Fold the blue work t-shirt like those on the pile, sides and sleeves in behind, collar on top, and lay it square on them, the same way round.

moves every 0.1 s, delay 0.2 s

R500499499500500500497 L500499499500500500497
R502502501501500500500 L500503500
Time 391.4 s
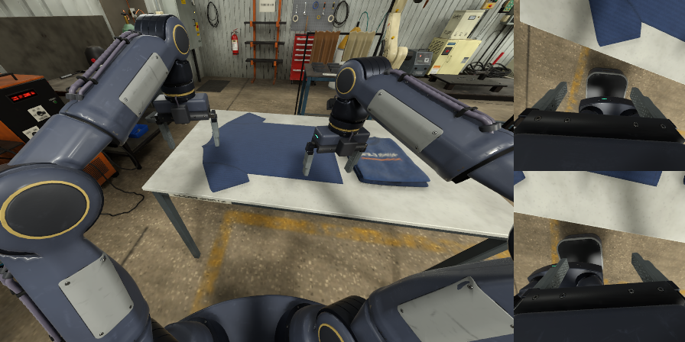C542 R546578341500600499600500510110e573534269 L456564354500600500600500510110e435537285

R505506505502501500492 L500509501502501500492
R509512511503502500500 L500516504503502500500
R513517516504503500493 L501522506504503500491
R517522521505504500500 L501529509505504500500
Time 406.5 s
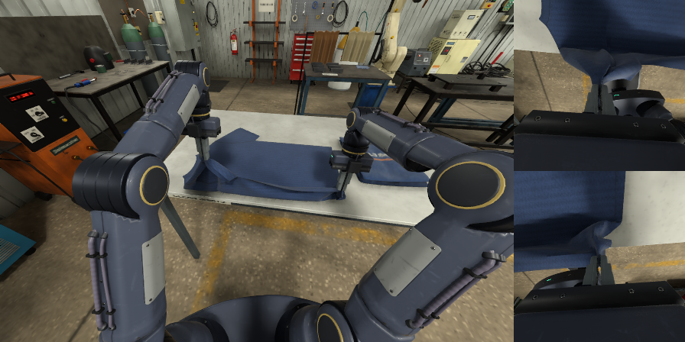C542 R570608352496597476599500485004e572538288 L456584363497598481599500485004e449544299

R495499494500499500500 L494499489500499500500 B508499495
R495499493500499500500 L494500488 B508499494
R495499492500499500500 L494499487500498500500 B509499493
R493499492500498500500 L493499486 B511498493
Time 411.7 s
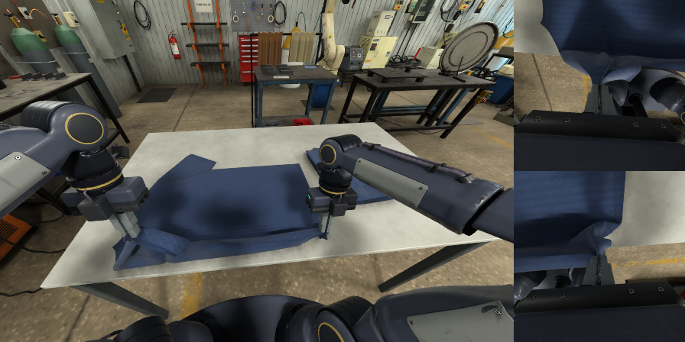C542 R545609316503596472600500510004e575534263 L431584302502598479600500510004e410538240

R500504510495500500500 L498507526
R500504510494500500500 L498508526499500500500
R500503509494500499500 L497509525498500499500
R500504509494500499500 L498509524497500499500
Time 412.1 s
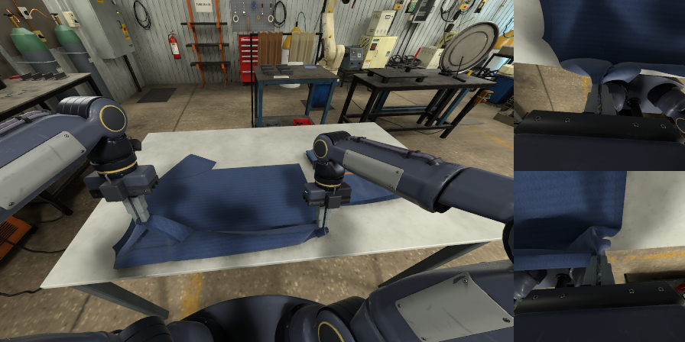C542 R545610320503593464600500510004e573534272 L430587313502597476599500510004e418534250

R500505509493500499500 L498510523496500500500
R500505508493500499500 L498512522495500500500
R500505508493500499500 L498514521494500499500
R500505507493500500500 L498515520494500499500
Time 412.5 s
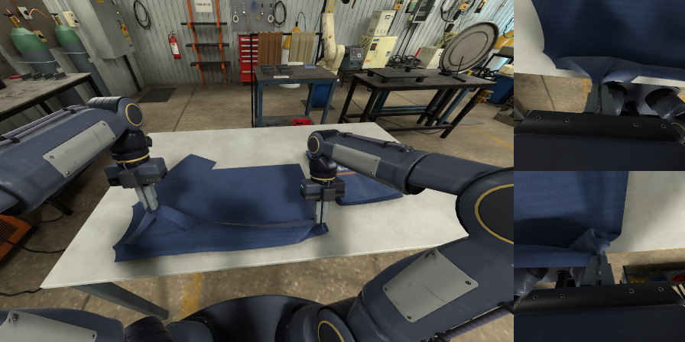C542 R545612324505590456600500510004e571535279 L430591322503596471600500510004e424532259

R500506508493500500500 L498516520494500499500
R500506507494500499500 L498517519494500499500
R500507507494500499500 L498518518494500500500
R500507506493500499500 L498519517494500500500
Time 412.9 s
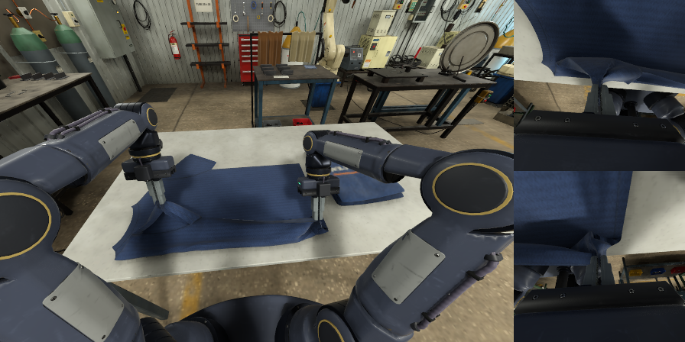C542 R545615327505584447600500510004e568537289 L429598331504592462599500510004e431533274

R500507506493500499500 L498519517494501499500
R500507505493500499500 L498520516494500499500e510515533
R500507505494500499500 L499520515494500500500
R501507505494500499500 L499521515495500500500
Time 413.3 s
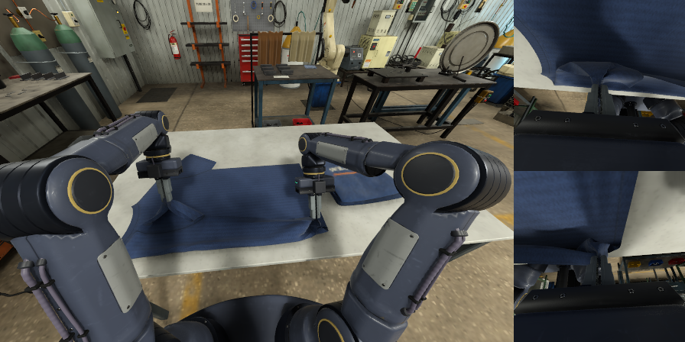C542 R545618331506578437600500510005e565541300 L428608340505587452600500510004e436540292

R501508505494500500500 L498522514495500499500
R500508504494500500500 L498522513495500499500
R500507503495500499500 L499520511495500499500
R500506502495500499500 L499518508496500500500
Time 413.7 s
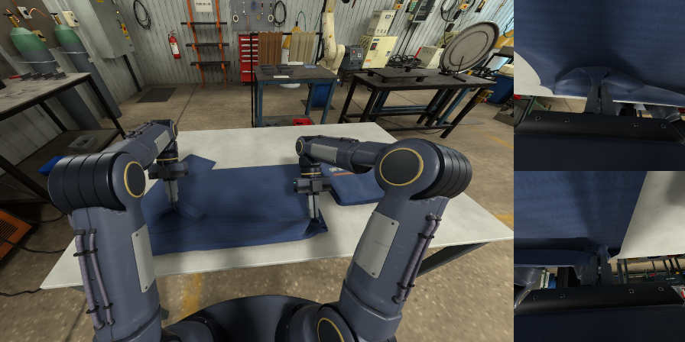C542 R546622333507571430600500510005e563545307 L427617346506583445600500510004e438548304

R501505501496500499500 L499513505497500500500
R501503500 L500509503
R500501500499500500500
L500501499500500500500
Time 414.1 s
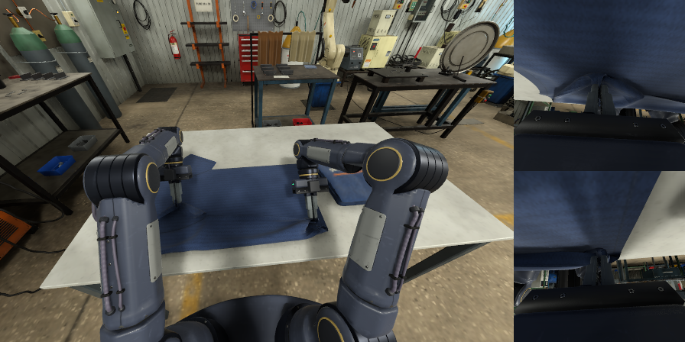C542 R546624334507567426600500510005e562547310 L427623349506580441600500510004e438553309

hold
hold
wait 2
R500500499500500500511 L500501500500500500514
R501501499500500500526 L500503500500500500526
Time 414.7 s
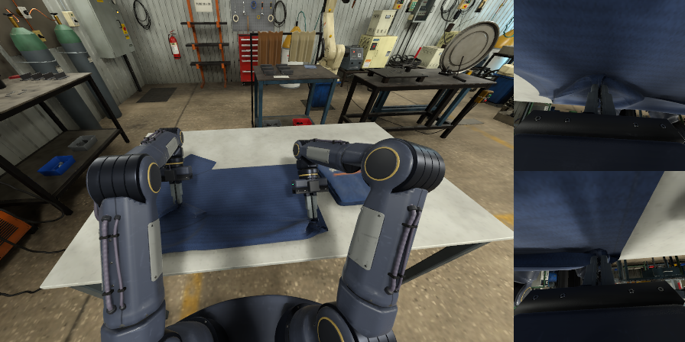C542 R546624334507567426600500510005e562548311 L427624349506580440600500510004e438554310

R502503499 L500505500
R503503500501500500540 L500504500500500500540
R503503502 L500503501501500500536
R503502504502500500528 L500502503502500500532
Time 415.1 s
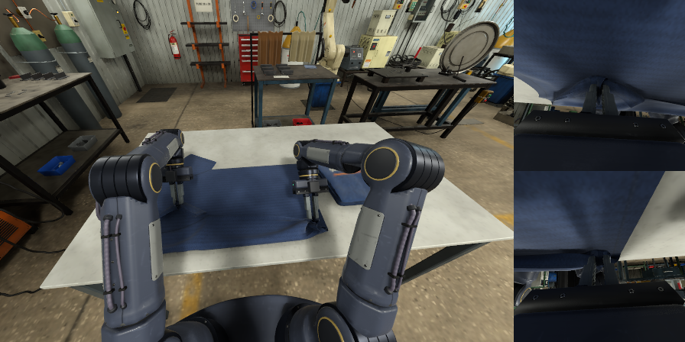C542 R546626334507567426600500510027e562548312 L427626349506580440600500510023e438555311

R502501507503500500500 L499501506503500500500
R501500510505500501505 L498500510505500501508
R500500513507500501500 L498499513506500501500
R499499515509500501500 L499499516507500501500
